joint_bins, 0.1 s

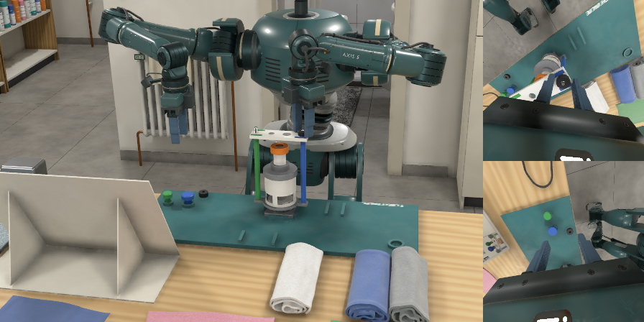R joints 130 61 -122 120 -72 84 -37, 381 -266 194, 0 0 -100, -100 2 0, 54. L joints 99 24 -79 98 100 -103 -150, 428 62 242, 0 0 -100, 71 71 0, 34. Torso joints 414. Base. Camera 2061 303 886, -89 -22 -40, -22 98 -4

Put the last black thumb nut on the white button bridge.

124 128 127 130 123 124 119 95 131 129 127 128 131 128 127 78 128 128 128 128
